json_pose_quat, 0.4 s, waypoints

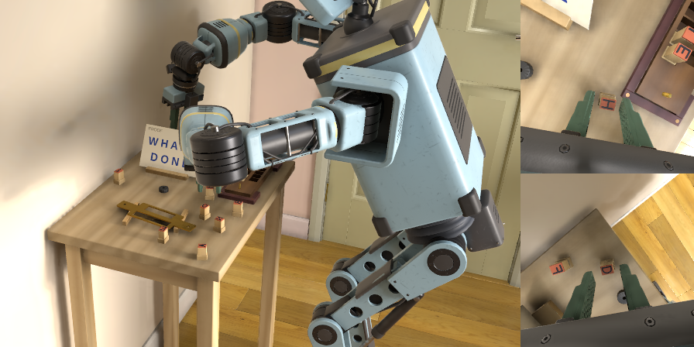R 606 -65 67, 16 -8 -98, -43 -90 1, 34. L 415 187 34, 8 -30 -95, -97 -25 0, 34. Base. Camera -129 1587 863, 25 -85 -46, -95 -31 5
{"right": {"position": [0.606, -0.065, 0.067], "rotation": [0.024, 0.971, -0.222, 0.086], "gripper": 0.034}, "left": {"position": [0.415, 0.187, 0.034], "rotation": [0.094, 0.781, -0.604, 0.125], "gripper": 0.034}, "base": [0.000, 0.000, 0.000]}

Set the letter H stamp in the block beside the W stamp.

{"right": {"position": [0.606, -0.065, 0.068], "rotation": [0.025, 0.970, -0.226, 0.087]}, "left": {"position": [0.415, 0.187, 0.033], "rotation": [0.094, 0.781, -0.604, 0.126], "gripper": 0.013}}
